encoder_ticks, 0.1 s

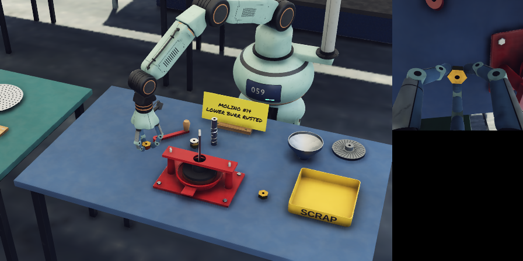R joints 25 61 60 3 54 -77, 580 -284 852, -1 0 -100, 64 77 0, 27, tips 0 -21 146, 19 10 146, -19 10 146. Torso joints 308. Base. Camera 2041 475 2047, -77 -30 -57, -36 93 0
2338,2741,2732,2079,2668,1171,27,0,-21,146,19,10,146,-19,10,146,308,0,0,2048

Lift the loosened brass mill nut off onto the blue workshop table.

2344,2788,2713,2082,2641,1214,12,0,-9,140,6,3,140,-4,1,138,308,0,0,2048
